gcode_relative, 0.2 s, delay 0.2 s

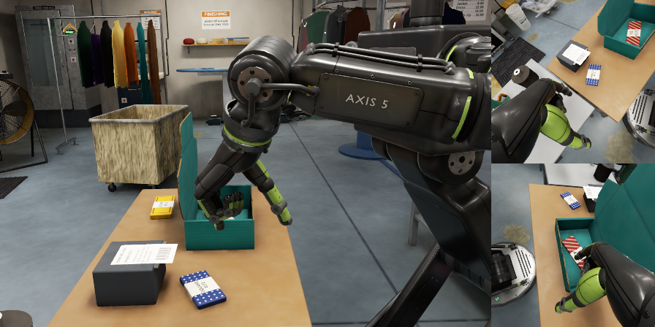R 324 -266 166, -36 4 -93, 74 62 -26, 62, tips 15 -6 125, 15 99 125, 6 44 74, -9 40 66, -22 39 60. L 484 255 226, -36 -3 -93, -73 63 26, 62, tips 15 5 124, 16 -99 125, 6 -43 74, -10 -40 66, -21 -39 60. Base. Camera 620 754 458, -25 -93 -28, -96 26 -2

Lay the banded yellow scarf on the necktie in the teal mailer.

T1 G91 G1 X0.0 Y0.0 Z0.0 A0.0 B0.0 C0.0 S62.6
T2 G91 G1 X0.1 Y0.4 Z-0.2
M100 (base) 1.4 -11.6 -0.6
